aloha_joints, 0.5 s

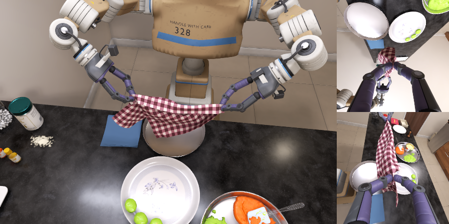R joints 122 11 -131 20 -47 83 146, 590 -179 328, 23 71 -67, 97 -13 20, 0, tips 0 -8 144, 0 8 145. L joints 121 2 -128 20 -39 79 -13, 590 91 328, 19 -70 -68, 98 19 8, 0, tips 0 8 148, 0 -8 148. Torso joints 486. Camera 1024 -19 867, -58 -7 -81, -11 99 0
[2.116, 0.033, -2.226, 0.342, -0.685, 1.379, -0.233, 0.00, 0.000, 0.008, 0.148, 0.000, -0.008, 0.148, 2.134, 0.185, -2.281, 0.357, -0.813, 1.450, 2.554, 0.00, 0.000, -0.008, 0.144, 0.000, 0.008, 0.145, 0.486]

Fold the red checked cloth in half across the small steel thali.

[2.116, 0.033, -2.227, 0.342, -0.683, 1.380, -0.232, 0.00, 0.000, -0.009, 0.139, 0.000, 0.015, 0.137, 2.134, 0.185, -2.281, 0.357, -0.814, 1.450, 2.554, 0.00, 0.000, 0.013, 0.132, 0.000, -0.024, 0.124, 0.486]
